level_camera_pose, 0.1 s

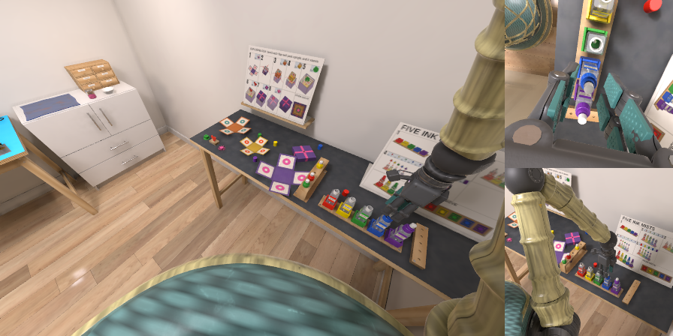R 448 474 270, 0 100 1, 71 -1 71, 36. Camera 623, 0 73 69, 100 0 0
R612619318500600501571499571036

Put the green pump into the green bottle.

R602615324500600501545499589036
